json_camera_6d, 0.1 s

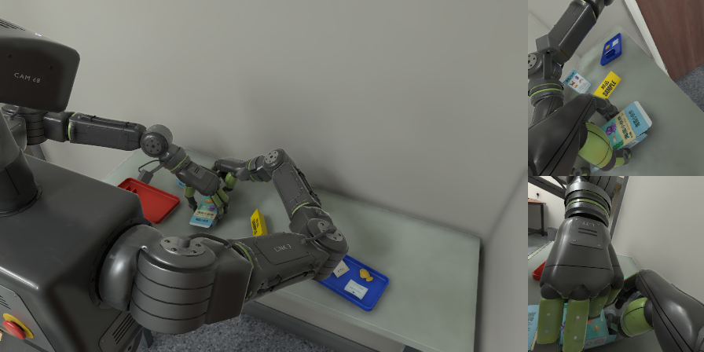R -135 39 1113, -50 69 52, -63 -70 33, 14, tips 15 32 125, 24 61 126, 6 61 125, -10 40 66, -21 39 60. L -146 90 1057, 7 77 63, -95 -14 27, 51, tips 16 -15 124, 24 -82 126, 6 -81 125, -10 -41 57, -22 -42 51. Base. Camera 773, 1 -76 -65
{"right": {"position": [-0.135, 0.039, 1.113], "rotation": [-0.590, 0.162, -0.791, -0.632, -0.702, 0.328], "gripper": 0.014, "thumb": [0.015, 0.032, 0.125], "index": [0.024, 0.061, 0.126], "middle": [0.006, 0.061, 0.125], "ring": [-0.010, 0.040, 0.066], "little": [-0.021, 0.039, 0.060]}, "left": {"position": [-0.146, 0.090, 1.057], "rotation": [-0.298, 0.624, -0.723, -0.952, -0.136, 0.275], "gripper": 0.051, "thumb": [0.016, -0.015, 0.124], "index": [0.024, -0.082, 0.126], "middle": [0.006, -0.081, 0.125], "ring": [-0.010, -0.041, 0.057], "little": [-0.022, -0.042, 0.051]}, "base": [0.000, 0.000, 0.000]}

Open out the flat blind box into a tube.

{"right": {"position": [-0.136, 0.046, 1.116], "rotation": [-0.590, 0.161, -0.791, -0.634, -0.700, 0.330], "gripper": 0.024, "thumb": [0.011, 0.022, 0.125], "index": [0.024, 0.061, 0.126], "middle": [0.006, 0.061, 0.125], "ring": [-0.010, 0.040, 0.066], "little": [-0.021, 0.039, 0.059]}, "left": {"position": [-0.145, 0.090, 1.057], "rotation": [-0.307, 0.622, -0.721, -0.948, -0.132, 0.290], "gripper": 0.036, "thumb": [0.015, -0.035, 0.120], "index": [0.023, -0.073, 0.125], "middle": [0.006, -0.074, 0.124], "ring": [-0.011, -0.044, 0.055], "little": [-0.022, -0.042, 0.051]}, "base": [0.000, 0.000, 0.000]}
